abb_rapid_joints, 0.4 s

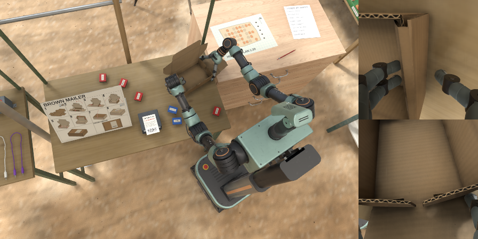R joints 48 2 50 43 -96 6, 647 -101 26, 0 66 -75, 100 -3 -2, 126, tips 0 -88 138, 12 84 141, -12 75 146. L joints 37 -6 79 12 -102 -82, 635 123 40, 21 -30 -93, 2 95 -30, 46, tips 0 32 145, 12 -31 146, -12 -31 146. Torso joints 694. Base. Camera 40 595 1601, 24 -22 -95, -54 -84 6
T_ROB_R: MoveAbsJ [47.8,1.8,49.9,42.8,-96.4,6.3], vmax, fine, tool0;
T_ROB_R: g_MoveTo 126.1;
T_ROB_R: Set_thumb [0.0,-87.9,137.8];
T_ROB_R: Set_index [11.5,84.5,141.2];
T_ROB_R: Set_middle [-11.5,75.0,145.6];
T_ROB_L: MoveAbsJ [37.3,-6.1,78.6,12.2,-102.1,-82.2], vmax, fine, tool0;
T_ROB_L: g_MoveTo 46.4;
T_ROB_L: Set_thumb [0.0,32.2,145.4];
T_ROB_L: Set_index [11.5,-31.2,146.5];
T_ROB_L: Set_middle [-11.5,-31.4,146.2];
Set_torso [694.5];
Set_base [0.0,0.0,0.0];

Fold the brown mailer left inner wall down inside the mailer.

T_ROB_R: MoveAbsJ [48.2,1.8,48.8,42.6,-96.3,6.5], vmax, fine, tool0;
T_ROB_R: Set_thumb [0.0,-85.7,139.1];
T_ROB_R: Set_index [11.5,77.9,144.7];
T_ROB_R: Set_middle [-11.5,76.7,145.0];
T_ROB_L: MoveAbsJ [37.4,-9.0,77.4,3.9,-101.6,-83.3], vmax, fine, tool0;
T_ROB_L: g_MoveTo 43.8;
T_ROB_L: Set_thumb [0.0,32.0,145.4];
T_ROB_L: Set_index [11.5,-26.3,145.8];
T_ROB_L: Set_middle [-11.5,-31.8,146.5];
Set_base [0.0,-0.1,0.0];
